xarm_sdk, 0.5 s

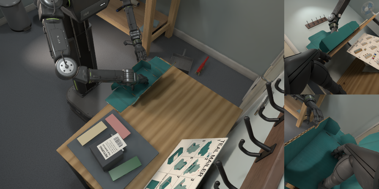R 476 -39 834, 0 2 -100, 9 100 2, 75, tips 12 -4 104, 18 83 105, 3 83 105, -10 83 102, -24 83 88. L 326 158 770, 56 -39 -73, -60 42 -68, 81, tips 13 11 103, 18 -89 104, 4 -90 105, -11 -90 102, -24 -88 86. Base. Camera 928 -660 1868, -31 47 -83, 77 64 7
right.set_servo_cartesian([475.9, -38.6, 834.0, 178.9, 0.0, 174.6])
right.set_gripper_position(790)
right.move_thumb(12.3, -4.3, 104.3)
right.move_index(18.1, 83.1, 104.9)
right.move_middle(3.0, 83.2, 105.1)
right.move_ring(-10.4, 83.5, 101.9)
right.move_little(-23.6, 83.4, 88.2)
left.set_servo_cartesian([326.1, 158.3, 769.9, -137.2, -0.1, -125.0])
left.set_gripper_position(850)
left.move_thumb(12.7, 10.7, 103.2)
left.move_index(17.5, -89.4, 104.1)
left.move_middle(3.8, -89.9, 105.1)
left.move_ring(-10.8, -90.0, 102.3)
left.move_little(-24.1, -88.1, 85.5)
base.move(0.0, 0.0, 0.0)

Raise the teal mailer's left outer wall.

right.set_servo_cartesian([475.2, -40.4, 824.7, 180.1, -0.5, 174.5])
right.set_gripper_position(631)
right.move_thumb(14.4, -1.2, 104.7)
right.move_index(18.1, 83.2, 104.8)
right.move_middle(3.5, 76.1, 107.1)
right.move_ring(-10.3, 83.9, 101.9)
right.move_little(-23.1, 83.4, 88.4)
left.set_servo_cartesian([381.8, 177.9, 795.5, -132.9, -0.1, -127.5])
left.move_thumb(13.5, 10.6, 102.9)
left.move_index(17.5, -88.4, 104.1)
left.move_middle(3.8, -89.6, 104.7)
left.move_ring(-10.8, -90.1, 102.3)
left.move_little(-24.2, -87.9, 85.6)
base.move(0.0, -0.1, 0.0)
